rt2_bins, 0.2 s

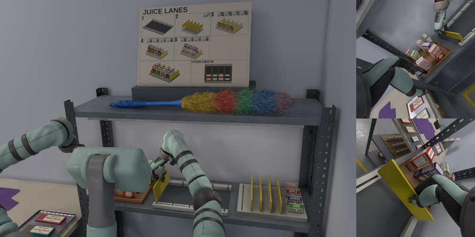R 664 -28 55, 15 -18 -97, 8 98 -17, 1, tips 13 32 104, 17 45 105, 4 46 105. L 492 209 187, 0 0 -100, -99 13 0, 48, tips 12 -9 104, 17 -70 105, 4 -70 105. Base. Camera -410 -249 648, 95 12 -29, 12 -99 -4

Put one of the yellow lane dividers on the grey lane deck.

0 128 128 126 130 130 130 254 128 128 128 128 128 128 128 128 128 128 128 128 128 128 128 104 128 128 128 128 128 128 128 128 128 128 128 128
